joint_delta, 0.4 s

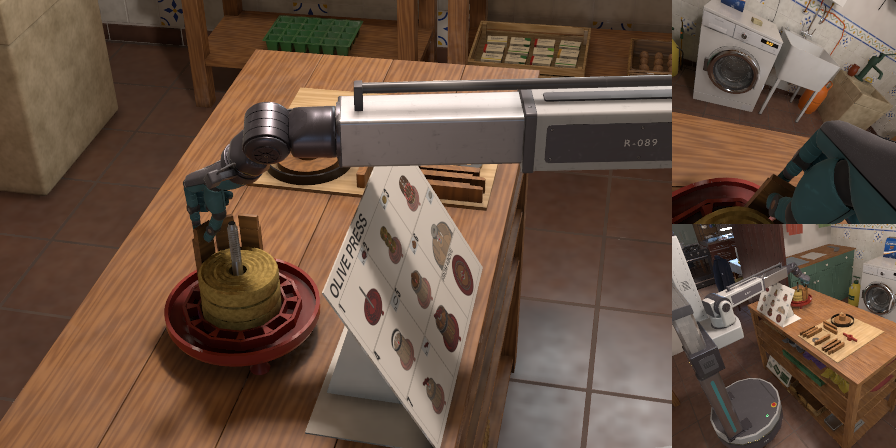R joints -13 90 233 -21 -57 52, 867 150 162, 9 16 -98, 87 -49 0, 0, tips 15 38 122, 16 64 122, 7 33 71, -7 29 64, -17 30 57. Torso joints 712. Base. Camera 286 1400 1137, 23 -78 -58, -97 -25 -5

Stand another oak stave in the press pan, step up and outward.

R500500500500500500504t500494500i500503500m500500510r499501506l500501511 B500500500
